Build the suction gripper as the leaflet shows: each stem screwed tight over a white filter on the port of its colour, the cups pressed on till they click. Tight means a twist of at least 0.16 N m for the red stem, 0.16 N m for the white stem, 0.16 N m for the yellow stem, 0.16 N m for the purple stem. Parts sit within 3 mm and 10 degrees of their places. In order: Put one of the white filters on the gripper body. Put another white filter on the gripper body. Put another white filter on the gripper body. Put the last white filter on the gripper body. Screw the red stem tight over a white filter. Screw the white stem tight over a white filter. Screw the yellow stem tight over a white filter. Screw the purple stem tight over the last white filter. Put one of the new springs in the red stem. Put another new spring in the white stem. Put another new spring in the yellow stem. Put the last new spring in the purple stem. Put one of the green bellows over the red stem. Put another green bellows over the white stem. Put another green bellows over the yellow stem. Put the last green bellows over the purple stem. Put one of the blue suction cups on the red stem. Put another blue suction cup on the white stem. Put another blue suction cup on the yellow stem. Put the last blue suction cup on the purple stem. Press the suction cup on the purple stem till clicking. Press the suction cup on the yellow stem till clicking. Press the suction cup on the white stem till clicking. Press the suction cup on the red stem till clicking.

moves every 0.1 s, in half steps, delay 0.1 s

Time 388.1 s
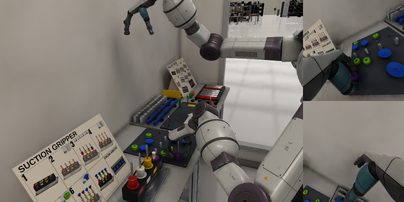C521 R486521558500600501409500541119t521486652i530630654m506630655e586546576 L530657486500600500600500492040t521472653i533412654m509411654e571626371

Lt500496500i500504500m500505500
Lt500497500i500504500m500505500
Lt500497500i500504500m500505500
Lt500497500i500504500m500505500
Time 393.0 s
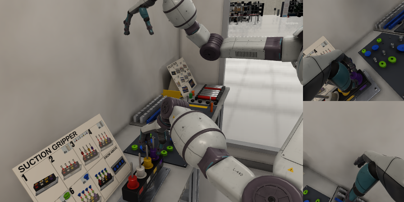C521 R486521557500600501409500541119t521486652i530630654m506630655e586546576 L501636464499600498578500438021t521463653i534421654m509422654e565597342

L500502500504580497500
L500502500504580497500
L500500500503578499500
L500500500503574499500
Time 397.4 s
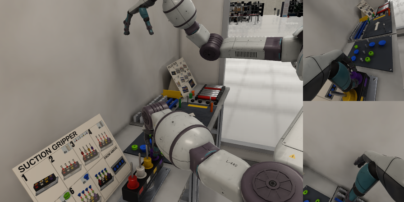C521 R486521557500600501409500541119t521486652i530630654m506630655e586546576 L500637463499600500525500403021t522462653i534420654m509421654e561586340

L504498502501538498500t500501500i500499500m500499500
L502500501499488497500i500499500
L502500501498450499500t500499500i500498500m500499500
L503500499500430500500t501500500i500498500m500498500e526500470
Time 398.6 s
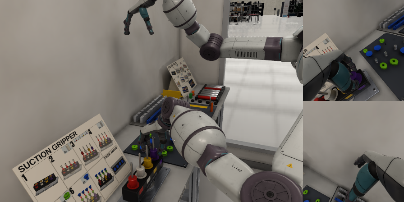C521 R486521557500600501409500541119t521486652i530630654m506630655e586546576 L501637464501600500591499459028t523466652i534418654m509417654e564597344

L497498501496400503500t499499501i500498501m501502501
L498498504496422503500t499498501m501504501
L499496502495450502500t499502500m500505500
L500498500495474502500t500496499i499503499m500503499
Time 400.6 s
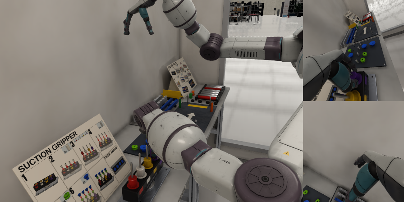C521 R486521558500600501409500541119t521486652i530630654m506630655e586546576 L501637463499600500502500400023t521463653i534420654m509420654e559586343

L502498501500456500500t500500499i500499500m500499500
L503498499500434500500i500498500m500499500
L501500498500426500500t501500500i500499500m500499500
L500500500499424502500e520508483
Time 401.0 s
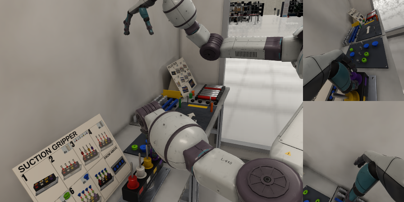C521 R486521557500600501409500540119t521486652i530630654m506630655e586546576 L501637464500600500522500402027t521466652i534419654m509418654e560585340

L500500500499422502500i500501500
L500500500499420502500m500500499
L497498501499416502500
L499498502498408504500
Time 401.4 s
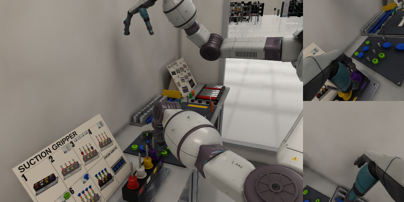C521 R486521558500600501409500541119t521486652i530630654m506630655e586546576 L501637464501600500575499434028t522466653i534418654m509418654e563591340

L499498502496400503500
L499498502496394503500
L499498502496396503500i499498501m500501501
L499498502496416505500t500501501m500503501
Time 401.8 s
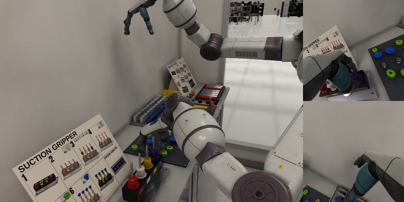C521 R486521557500600501409500541119t521486652i530630654m506630655e586546576 L501637464501600501600499500028t522466653i534418654m509418653e561606357

L499498502494442504500e480534573
L500498500495468502500m500505500
L498498499497490501500t500497499i500503499m500501499
L500498500499516502500t501486496i499508498m500506497
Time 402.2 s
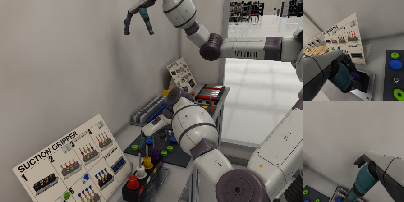C521 R486521558500600501409500541119t521486652i530630654m506630655e586546576 L501636464500600500594500535028t521467654i533416655m509420655e558611366

L500500500499544502500t502480494i499511497m499508496
L498500499500576500500t501487497i499506499m500506498
L499498497503600499500t501485496i499506498m500507497e522426395
L499498497504606500500t501482495i499508498m500508497
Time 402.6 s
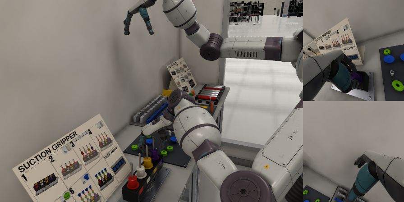C521 R486521558500600501409500540119t521486652i530630654m506630655e586546576 L501637464500600498600500505023t522464653i533420654m509421654e560605357

L501500498504602500500t501479493i499510497m499510496
L500498500505594498500t501476493i499511497m499511496
L500498500505584498500t502474491i498513496m500512495e501440458
L500498500505578498500t502475492
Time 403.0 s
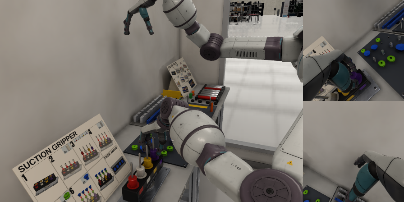C521 R486521557500600501409500541119t521486652i530630654m506630655e586546576 L501637464499600498572499431022t522463652i534420654m508421654e563588339

L500498500505576498500e488464492
L500498500504576497500
L502498501503574499500t501482495i499509498m500509497
L502498501501572498500t500495499i500503499m500503499
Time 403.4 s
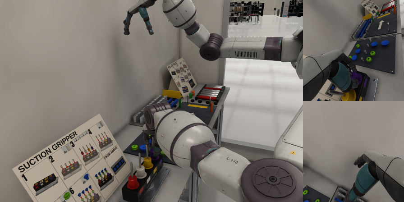C521 R486521557500600501409500541119t521486652i530630654m506630655e586546576 L501637463499600500531500405022t522463652i534420654m509421654e561583339

L502498501501558498500t500501500i500499500m500499500
L504498502501514498500
L502498501500466500500i500499500m500499500
L501500498498438499500t500499500i500498500m500499500
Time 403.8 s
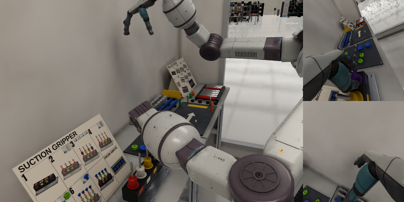C521 R486521558500600501409500541119t521486652i530630654m506630655e586546576 L501637464500600501496501400026t522466653i534420654m509420654e557585343

L503500499498428499500m500499500e525498472
L500500500499424502500
L500500500499422502500t501500499i500501500m500500499
L500502500499422502500i500501500
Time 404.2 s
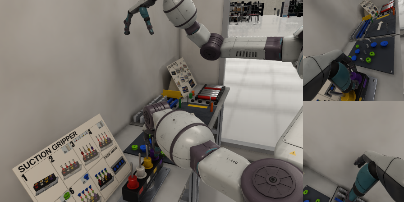C521 R486521557500600501409500541119t521486652i530630654m506630655e586546576 L501637464500600500549500413028t521466653i534418654m509418654e562585338

L500500500499422502500
L500498500498414504500
L499498502498404504500
L499498502498396504500
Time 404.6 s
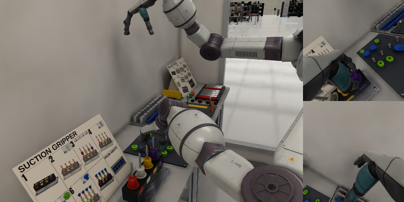C521 R486521558500600501409500541119t521486652i530630654m506630655e586546576 L501637464501600500585499448027t522466652i534418654m509418653e563591341

L497498501496390503500t499503501i499499500m500499501
L499498502496404503500t499499501m500502501
L499498502494426504500t499503501m500503501e477548587
L499496502494456504500i500499500m500504500
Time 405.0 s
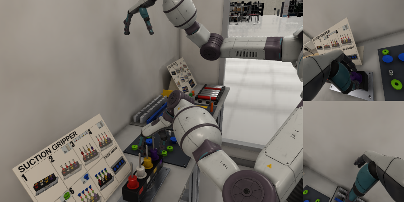C521 R486521558500600501409500541119t521486652i530630654m506630655e586546576 L501637464501600502597499524029t522467653i533417654m509418654e558608363

Lm500505500
Lt500496499i501500500m500501499
Lt501484497i500506499m500506497
Lt502474493i499511497m499511495
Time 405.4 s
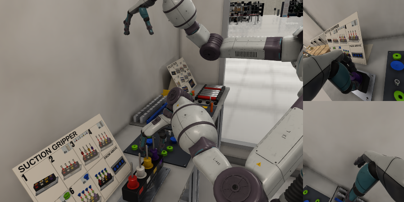C521 R486521558500600501409500541119t521486652i530630654m506630655e586546576 L501637464500600500593500536029t521468653i533417654m509421655e557609366

Lt503474492i498512497m499512495
L498498499500504500500t502483495i499506498m500509496
L496498498500522500500t502482495i499507498m500510496
L496498498500546500500t502479494i499509498m500512496
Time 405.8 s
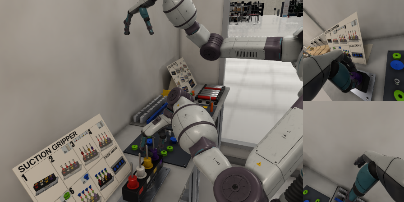C521 R486521558500600501409500541119t521486652i530630654m506630655e586546576 L501637464500600499594500534022t521463652i533420654m509421654e558608364

L498500499503576499500t502476492i499510497m499513495
L498500499503600499500t502474491i499511497e523426393
L499500497504608500500
L499500497504604500500
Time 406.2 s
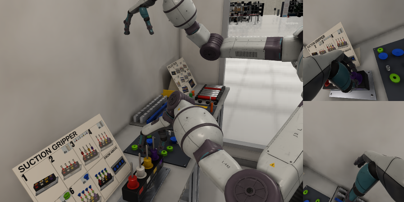C521 R486521557500600501409500540119t521486652i530630654m506630655e586546576 L501637464500600498597500476021t522463652i534421654m508422654e561595346

L500500500505594498500i498510497
L500500500505586498500
L500500500505580498500e494448477
L500500500504576497500
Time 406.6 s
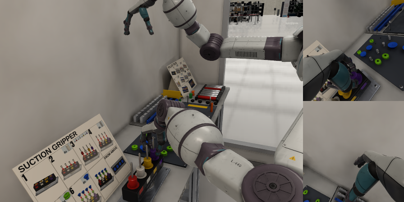C521 R486521557500600501409500541119t521486652i530630654m506630655e586546576 L501637463499600499561500421021t522463652i533420654m508422654e562584338

L500500500504574497500
L502500501503572499500t501482495i499508498m500509497
L502498501501570498500t500495499i500502500m500503499
L502498501501558498500t500501500i500499500m500499500
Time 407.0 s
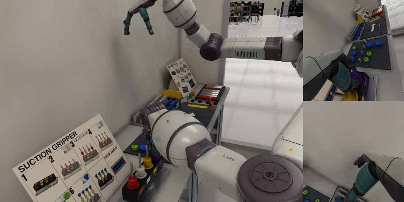C521 R486521558500600501409500541119t521486652i530630654m506630655e586546576 L501637463499600500518500402021t522463652i533420654m508422654e559582340

L502500501501514498500
L502500501498468499500i500499500m500499500
L503500499498438499500t500499500i500498500m500499500
L503498499500426500500t501500500i500498500m500499500
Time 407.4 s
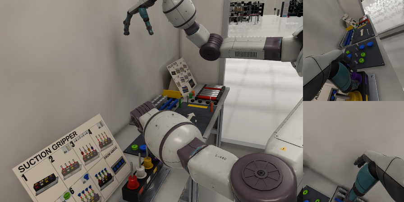C521 R486521558500600501409500541119t521486652i530630654m506630655e586546576 L501637464500600500511500401026t521465653i534419654m508420654e559582340

L501500498499424502500e522504477
L500500500499424502500m500500499
L499500502499424502500i500501500m500501499
L497498501501420503500i500502500
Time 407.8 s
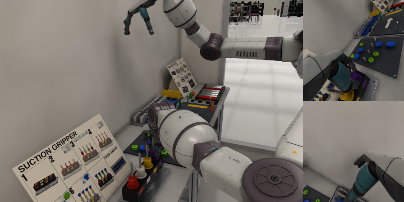C521 R486521558500600501409500541119t521486652i530630654m506630655e586546576 L501637463501600500555499417027t522465653i534417654m508418655e562583338

L499498502498412504500
L500500500498404504500
L499498502496396503500
L497498501496392503500t499501500i500499500m501499500
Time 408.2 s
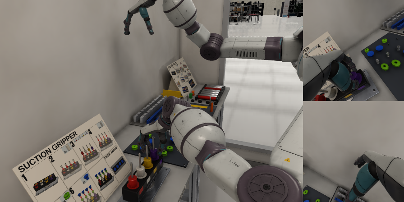C521 R486521557500600501409500541119t521486652i530630654m506630655e586546576 L501637463501600501596499473027t522466653i534418654m508419654e561597348

L498498504496406503500t500493499i499502500m501502500e473564600
L499498502496430503500t501483495i499508498m501507497
L499496502495458502500t503473491i498513496m500512495
L498498499t504473491
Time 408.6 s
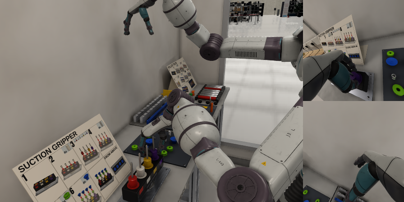C521 R486521558500600501409500541119t521486652i530630654m506630655e586546576 L501637464501600502596499528025t521464653i533419654m509420654e558606361

L496496498496506503500i498513496m499511496
L496496498499530502500
L496498498501564503500e513454428
L496498498502594501500
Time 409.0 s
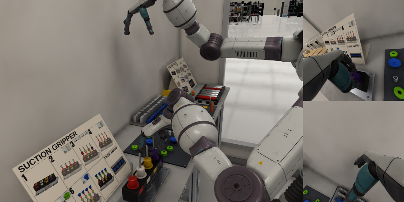C521 R486521558500600501409500540119t521486652i530630654m506630655e586546576 L501637464501600499598500520022t521463652i533419654m508422653e558603357

L498498499502606501500
L498498499504604500500e523422411
L498498499505596498500
L500498500505586498500
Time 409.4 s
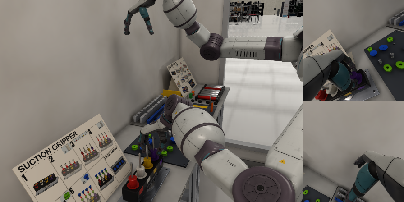C521 R486521557500600501409500540119t521486652i530630654m506630655e586546576 L501637463500600498586499449022t522462652i533419654m508422653e561588341

L500498500504578500500e500450473
L500498500504574500500
L502498501505572498500
L502498501504572497500
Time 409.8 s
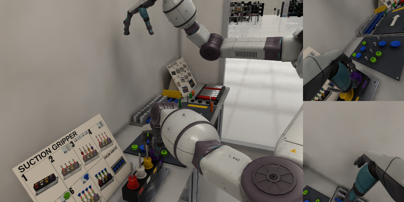C521 R486521557500600501409500541119t521486652i530630654m506630655e586546576 L501637463499600499550499413022t521462652i533419654m508422653e561581337

L501498503501572498500t501487496i499507498m500505498
L503498504501570498500t500501500i500501500m500501500
L504498502501542498500i500499500m500499500
L504498502501494498500t501500500
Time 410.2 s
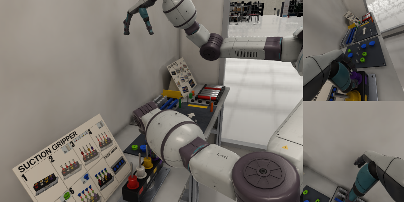C521 R486521557500600501409500541119t521486652i530630654m506630655e586546576 L500637463499600500501500400023t521464652i533419654m508421653e557582342

L503498499498454499500t501499500i500498500m500499500
L503500499498434499500m500499500
L503500499499426502500i500500499
L500500500499424502500i500501500
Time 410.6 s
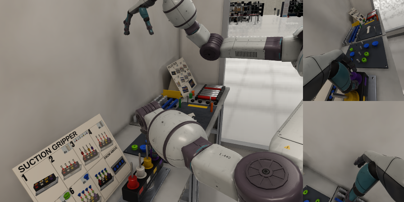C521 R486521557500600501409500541119t521486652i530630654m506630655e586546576 L501637464501600500529500404027t521465653i534417654m508419654e560581338

L500500500499424502500t501499499i500502500m500501499
L498500499499424502500
L498498499498420504500i500501500
L498498499498410504500
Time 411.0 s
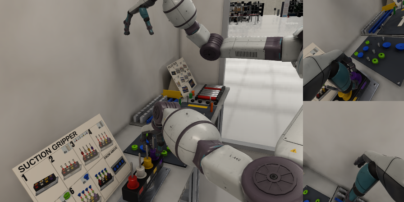C521 R486521558500600501409500541119t521486652i530630654m506630655e586546576 L501637463501600500574499433026t522465652i534418654m508419653e561585339

L499498502498402504500t500499500m500501500
L499500502496394503500
L499498502496394503500t500504501i500498500m501499501
L497498501496412505500m501498501
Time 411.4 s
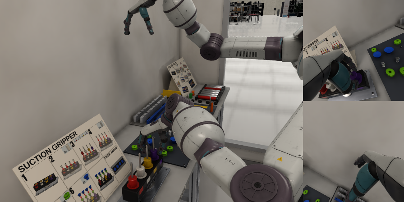C521 R486521557500600501409500541119t521486652i530630654m506630655e586546576 L501637464501600501600499497026t521465652i534418654m508419653e558599354

L499498502494438504500t501492499i499504500m501502500
L500498500495464502500t502479495i499510498m500508497
L498498499497488501500t503472491i498514496m500512495
L496498498499514502500t503475492
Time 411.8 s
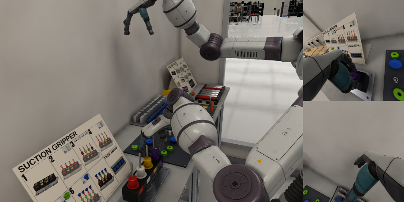C521 R486521558500600501409500541119t521486652i530630654m506630655e586546576 L501637464501600500594499535023t522463652i534420654m509420653e556606364

L496498498499540502500t503475491i498513496m499511496
L496498498499572502500t503475492e515444420
L497498496502598501500
L499498497504606500500
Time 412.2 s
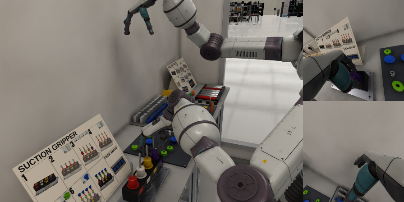C521 R486521558500600501409500540119t521486652i530630654m506630655e586546575 L501637464500600498600500498021t522463652i533420654m508422653e559596350

L499498497504604500500
L498498499504594500500
L498498499505582498500e504446460
L500498500505576498500e494448475
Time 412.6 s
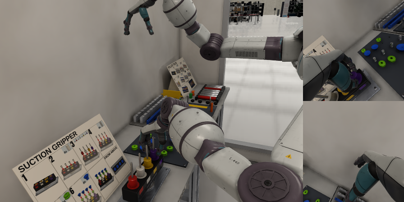C521 R486521557500600501409500540119t521486652i530630654m506630655e586546576 L501637463499600498578499438021t522462652i533420654m508421653e561586340

L500498500505574498500
L500498500504574500500
L500498500503572499500t501479493i499511497m500509497
L502498501501572498500t500491498i500505499m500504499
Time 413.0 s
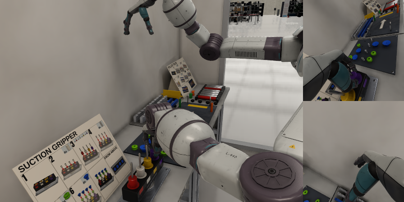C521 R486521557500600501409500541119t521486652i530630654m506630655e586546576 L501637463499600500528500404021t522462652i533420654m508421653e559579339

L501498503501566498500t500501500i499500500m500500499
L501498503501528498500i499499500m500500499
L502498501501478498500t501500500m500499500
L503500499498444499500t500499500i500498500m500498501
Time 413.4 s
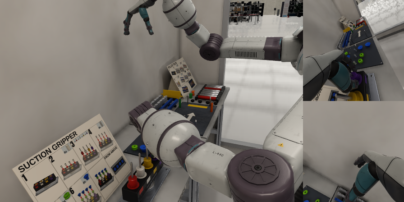C521 R486521558500600501409500541119t521486652i530630654m506630655e586546576 L500637464500600500498500400025t522465653i533419654m508420653e557580342

L503500499499432502500
L500500500499428502500t501499499m500499500
L500500500499426502500m500500499
L500502500499424502500
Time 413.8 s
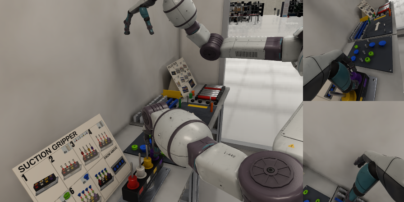C521 R486521557500600501409500541119t521486652i530630654m506630655e586546576 L501637463500600500545500411027t522465652i533417654m508418654e560579337

L500500500501424503500i500501500
L500498500499416502500
L499498502498408504500
L499498502498400504500m500501500
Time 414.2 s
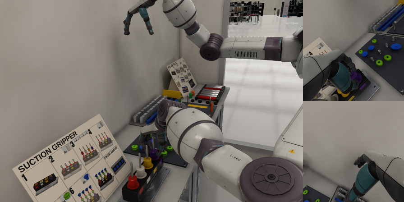C521 R486521557500600501409500541119t521486652i530630654m506630655e586546576 L501637463501600500587499450027t522465652i533417654m508418653e560587342

L499500502496392503500
L499498502496398503500t499504501i501499500m501500501
L498498504495418502500m501502501
L499498502495444502500
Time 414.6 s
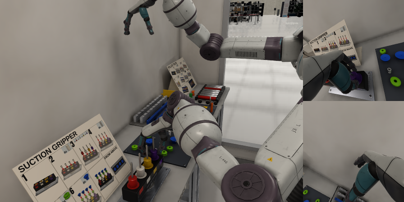C521 R486521558500600501409500541119t521486652i530630654m506630655e586546576 L501637464501600502599499512027t522466652i533417654m508419653e557599355

L500498500495472502500i500499500m501504500
Lt500496500i499501500m500501500
Lt501485497i499507499m500505498
Lt502474493i498512497m499509496
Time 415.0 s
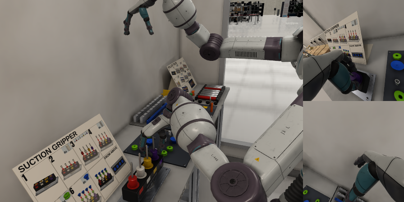C521 R486521558500600501409500541119t521486652i530630654m506630655e586546576 L501637464500600500593500537028t521467653i533417654m509421654e555604364

Lt503473491i499512496m499511495
L497500501500502500500t502473491i499513496m499512495
L497500501500516500500
L498498499502536501500e508470457
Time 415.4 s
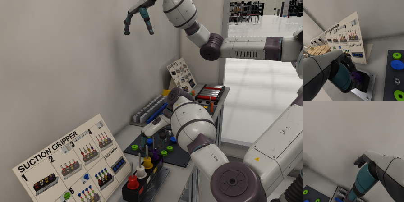C521 R486521558500600501409500541119t521486652i530630654m506630655e586546576 L501637464500600499593500536022t521463652i534420654m508422653e555604364

L498500499502568501500
L498500499502596501500
L499500497503606499500
L499500497505602498500e525426417
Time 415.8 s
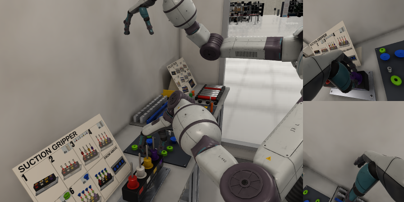C521 R486521557500600501409500540119t521486652i530630654m506630655e586546576 L501637464499600498598500482021t520463652i534421654m508422653e559592346

L498500499505594498500
L500500500505584498500
L500500500505578498500e499452475
L500500500503574499500
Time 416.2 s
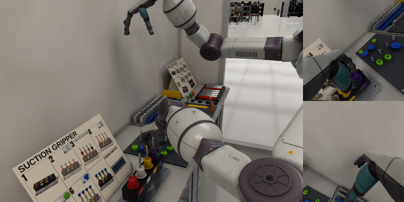C521 R486521557500600501409500541119t521486652i530630654m506630655e586546576 L501637464499600499567499426021t520463652i534421654m508422653e560580337

L500500500503572499500t505474492
L502500501504570497500
L502500501504570497500t503486496i499507498m500507497
L502500501501570498500t500499500i500501500m500501500
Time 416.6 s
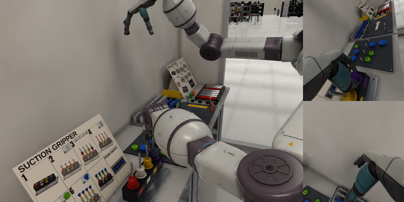C521 R486521558500600501409500541119t521486652i530630654m506630655e586546576 L500637463499600500527500404021t521463652i534421654m508422653e559578338

L504500502501546498500t500501500i500499500m500499500
L504500502501498498500
L503500499498456499500t500500499i500499500m500499500
L501500498497436501500i500498500m500499500
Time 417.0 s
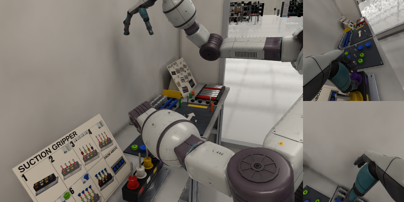C521 R486521558500600501409500541119t521486652i530630654m506630655e586546576 L501637464500600501503501400025t520466653i534420654m508421654e557579341

L501498498499430502500m500499500
L501500498499428502500i500499500
L500500500499426502500t501500500i500501500
L499500502501426503500m500501499
